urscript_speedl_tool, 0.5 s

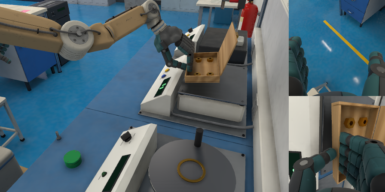R 168 452 866, 61 78 -15, 76 -63 -18, 0, tips 0 -14 178, 43 12 183, 14 12 183, -14 12 183, -43 12 183. L -845 554 1251, 60 68 41, 50 8 -86, 156, tips 0 97 180, 43 -93 183, 14 -93 183, -14 -93 183, -43 -93 183. Camera 1426, -1 58 81, 100 2 0

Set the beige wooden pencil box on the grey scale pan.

speedl(in_tool([-0.004, -0.016, 0.088, 0.19, 0.05, -0.05]), a=5) # right
rq_move(255) # right
set_thumb([0.000, 0.000, 0.000]) # right
set_index([0.000, 0.000, 0.000]) # right
set_middle([0.000, 0.000, 0.000]) # right
set_ring([0.000, 0.000, 0.000]) # right
set_little([0.000, 0.000, 0.000]) # right
speedl(in_tool([0.000, 0.000, 0.001, 0.00, 0.00, 0.00]), a=5) # left
rq_move(0) # left
set_thumb([0.000, 0.000, 0.000]) # left
set_index([0.000, 0.000, 0.000]) # left
set_middle([0.000, 0.000, 0.000]) # left
set_ring([0.000, 0.000, 0.000]) # left
set_little([0.000, 0.000, 0.000]) # left
